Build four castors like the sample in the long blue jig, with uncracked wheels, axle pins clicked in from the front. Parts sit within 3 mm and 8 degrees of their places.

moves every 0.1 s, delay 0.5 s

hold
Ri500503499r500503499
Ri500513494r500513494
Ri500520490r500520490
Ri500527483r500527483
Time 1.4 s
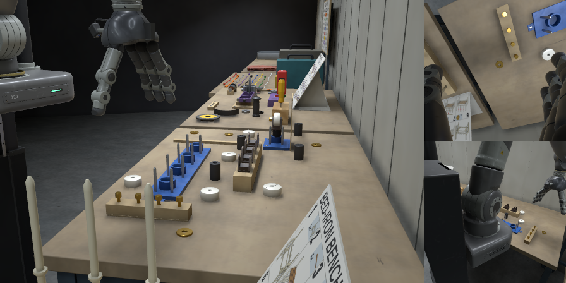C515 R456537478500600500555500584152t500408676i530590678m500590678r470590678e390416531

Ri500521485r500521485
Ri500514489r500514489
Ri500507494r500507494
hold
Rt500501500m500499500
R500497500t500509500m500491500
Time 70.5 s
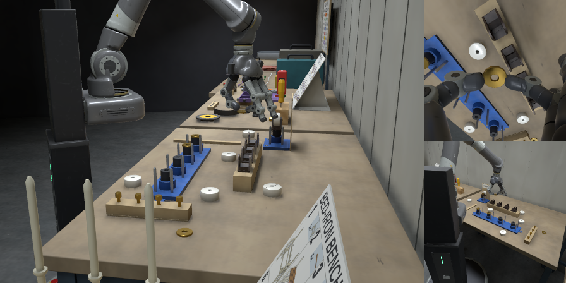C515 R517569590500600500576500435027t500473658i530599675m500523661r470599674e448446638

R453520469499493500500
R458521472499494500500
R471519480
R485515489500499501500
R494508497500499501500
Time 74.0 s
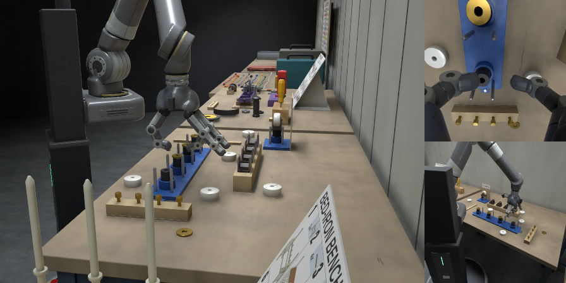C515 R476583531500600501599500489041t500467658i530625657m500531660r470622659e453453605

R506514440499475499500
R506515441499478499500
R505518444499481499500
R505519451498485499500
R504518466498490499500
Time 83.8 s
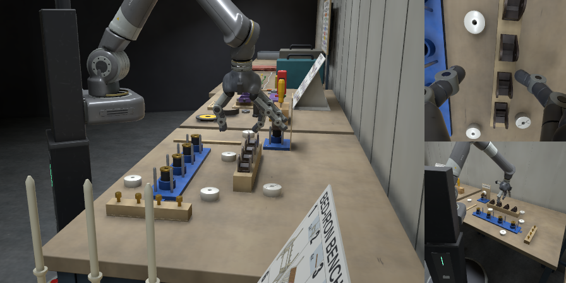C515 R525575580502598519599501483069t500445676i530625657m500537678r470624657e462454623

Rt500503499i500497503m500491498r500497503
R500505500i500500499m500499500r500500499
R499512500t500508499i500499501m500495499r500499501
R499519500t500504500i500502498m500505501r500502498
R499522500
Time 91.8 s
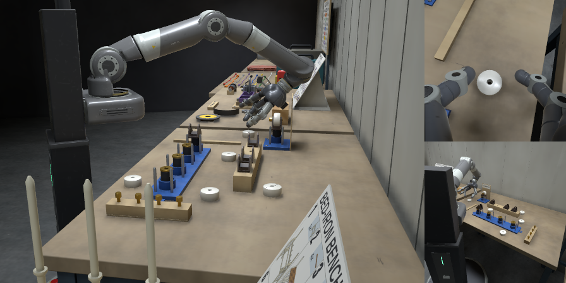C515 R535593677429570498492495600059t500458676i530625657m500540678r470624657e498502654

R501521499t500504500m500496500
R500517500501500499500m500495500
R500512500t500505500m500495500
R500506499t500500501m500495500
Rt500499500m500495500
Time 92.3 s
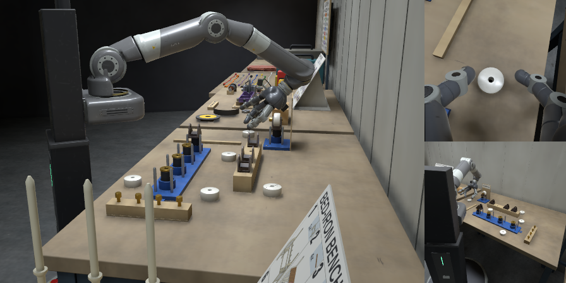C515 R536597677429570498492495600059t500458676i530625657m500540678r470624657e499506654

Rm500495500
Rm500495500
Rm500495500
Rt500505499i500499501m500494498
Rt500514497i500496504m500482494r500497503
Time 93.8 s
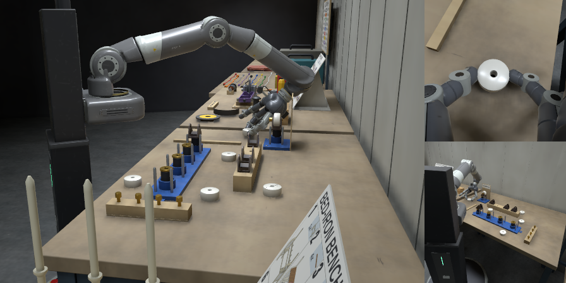C515 R536599676429571498492495600043t500463675i530610669m500529677r470612667e499506654

R478477474476526498500i500494503e475461503
R478487473474528497500i500494503r500495502e476469507
R478492474473529497500
R479493475474529497500i500497501r500495502
R481493476474530497500
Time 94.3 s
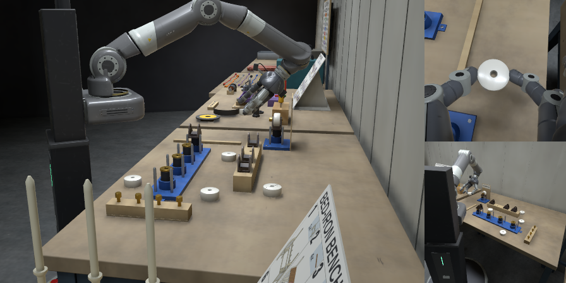C515 R530577669432573499514515598043t500463675i530602673m500529677r470601673e490484652

R482494478475530497500
R482496479475530497500
R482497479475530497500
R482497479476531497500
R482497479477531497500
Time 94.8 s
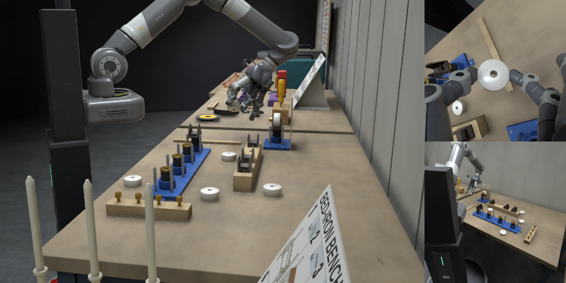C515 R518572655436577499563553558042t500463675i530595676m500529677r470595676e477469655

R482497478477531496500e484490510
R482498479477531496500
R482498479477532497500
R481497478478533497500
R481497477479533497500
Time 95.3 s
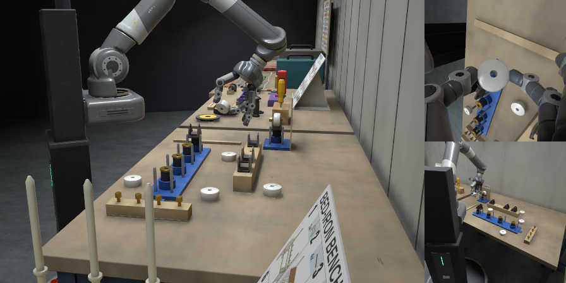C515 R508571643441581499580558486042t500463675i530595676m500529677r470594676e468461658

R480497476479532497500
R479497475479532497500
R478497474479533497500
R477498473481532497500e490497509
R478499473483529497500
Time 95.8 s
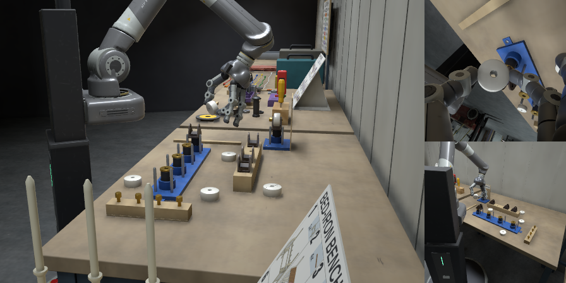C515 R498570631446584499553533422042t500463675i530595676m500529677r470594676e460456662

R483503480488521498500
R489507487493512499500
R496505494
hold
R500500500499500500500
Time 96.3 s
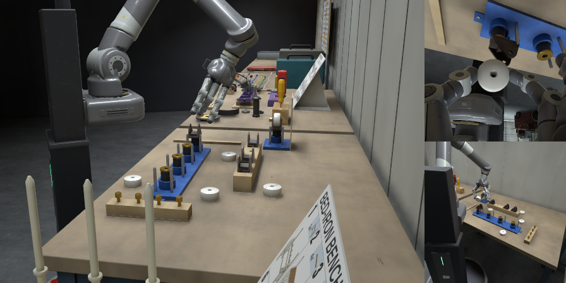C515 R487569616452588499497497400042t500463675i530595676m500529677r470594676e454454665

R500500500499500500500
hold
R500500500
R499503501
R498506501
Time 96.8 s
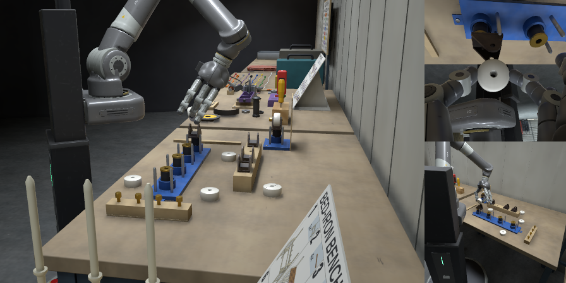C515 R484571613453588499485491402042t500463675i530595676m500529677r470594676e454455667

R499507501501500501500
R499507501501500502500
R501507500501500506500
R504508499502500511500
R506509498503500514500
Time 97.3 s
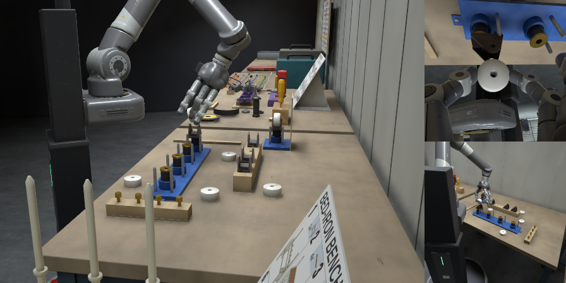C515 R483572613452588499486491401042t500463675i530595676m500529677r470594676e455455667

R505510499503500514500
R503510499502500511500
R502511500502500508500
R502512500501500505500
R501511499501500503500t500517496m500475492
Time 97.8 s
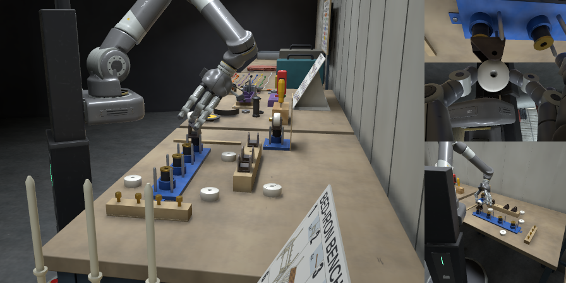C515 R484577613440580501487492401042t500463675i530595676m500529677r470594676e467464667

R500507500t500506499m500491498
R500503500t500499500m500501500
Rt500498500m500502500
Rt500496500m500502500
Rt500496500m500503500
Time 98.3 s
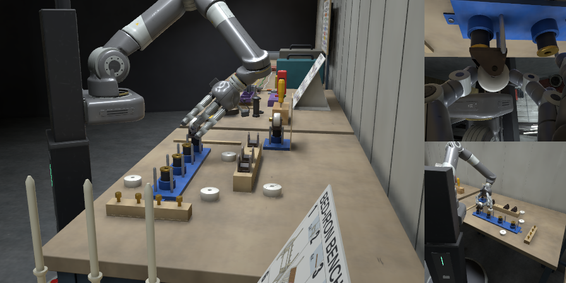C515 R485582613429570503488493401043t500463675i530595676m500529677r470594676e479475666

Rt500495500i500514492m500507500r500514493
Rt500499500i500517491r500520489
Ri500517490m500504500r500522486
R500498500i500514490r500516489
R500490500i500513490r500511492
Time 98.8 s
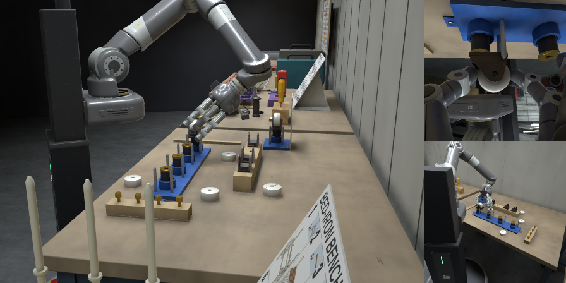C515 R485583613429570503488493401050t500460675i530595676m500533678r470594676e479475666

R500482500r500506495
R502475499501500499500i500506495
R506471499503498498500t500504500m500496500r500502498
R518477496511490492500m500495500
R530485493519482486500t500504500
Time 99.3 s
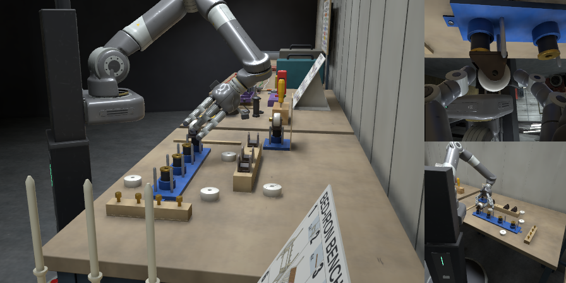C515 R486581613429570503488493401057t500459675i530619662m500539678r470622660e478474665

R534492492522477482500m500496499
R532496493521475480500t500509499i500496504m500486497r500500499
R530499494520473479500t500502500i500500501m500496500r500503497
R529501494518472478500t500508499i500495504m500490498r500501499
R528502494516472477500t500498501i500501499m500507502r500505496
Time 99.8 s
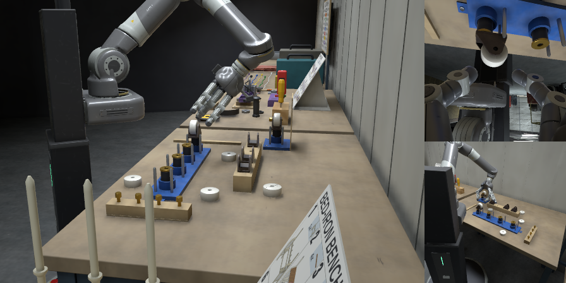C515 R493569611437578506503510401050t500462676i530624657m500535678r470622660e470463658

R528503494514471477500i500504497m500507501
R529505494512470476500i500503497
R531508493510470476500t500498500i500504497r500504496
R532512493507472476500r500503497
R531515493505475478500
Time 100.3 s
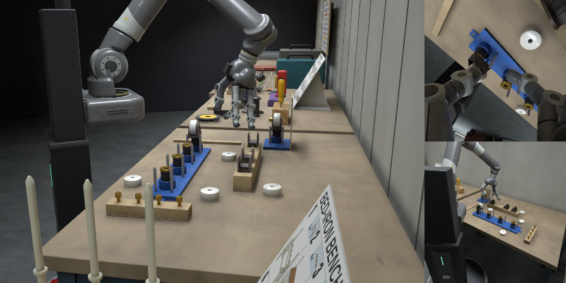C515 R511569608466593512559531425034t500468675i530619662m500526677r470620662e462454645

R523515495502483485500r500504496
R514514497501491491500
R506509499
hold
hold
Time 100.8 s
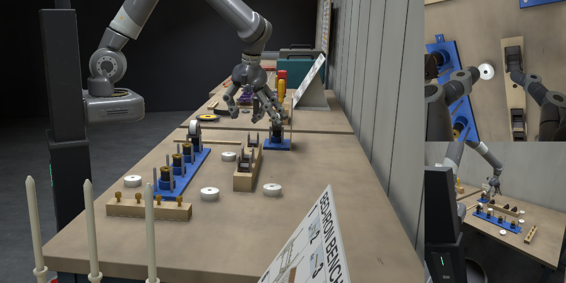C515 R528574605498598520596508474046t500464676i530624657m500533678r470622659e460452634

hold
R500508501
R500517500e510506502
R500522500500499500500
R500522500t500504500m500496500r500503498
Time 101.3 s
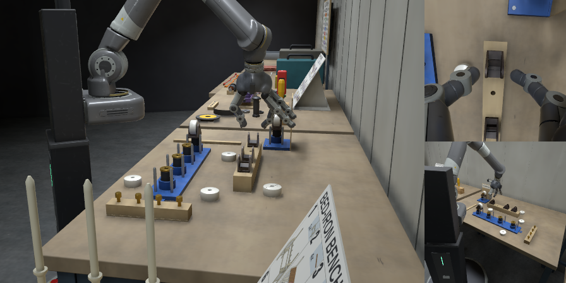C515 R532578604504598521598500482046t500464676i530624657m500533678r470622659e462453632

R499518499t500505500
R499513500t500505500m500495500
R499507500t500505500m500496500
Rt500505500m500496500
Rt500505500m500496500
